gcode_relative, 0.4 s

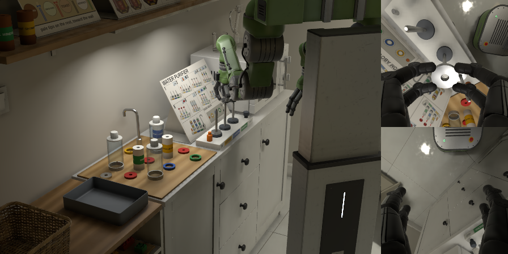R 366 -131 971, 0 0 -100, 0 100 0, 126, tips 18 -74 147, 18 74 147, -18 74 147, -18 -74 147. L 594 143 957, 0 0 -100, -99 -14 0, 27, tips 19 22 130, 18 -21 130, -18 -20 130, -18 21 131. Base. Camera -1525 891 1749, 89 -25 -38, -27 -96 -1

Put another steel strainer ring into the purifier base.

T2 G91 G1 X-0.2 Y0.0 Z-32.3 A0.0 B0.0 C0.0 S11.8
